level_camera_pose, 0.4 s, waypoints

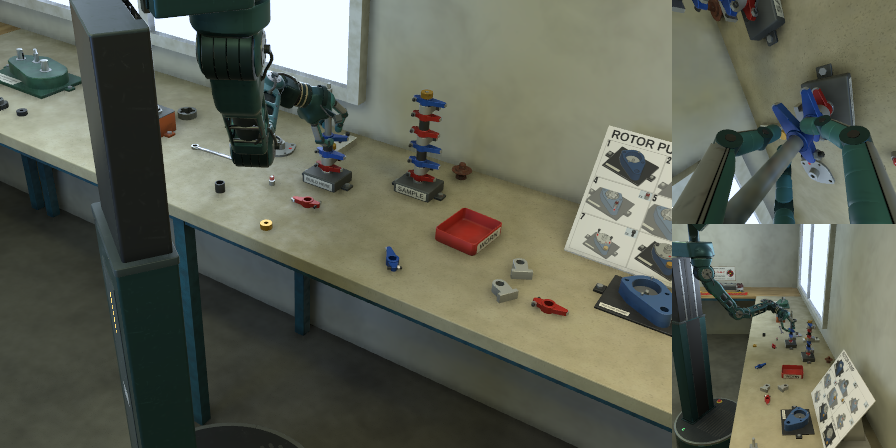R 11 889 1862, 39 81 44, -89 45 -4, 25, tips 0 -13 151, 26 15 151, -17 10 150. Base. Camera 1037, 1 53 85, 100 -2 0
R503722716539581544411545496025t500500500i500500500m500500500 B500500500

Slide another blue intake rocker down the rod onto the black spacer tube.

R503722716542581541411545503023t500501500i498498499
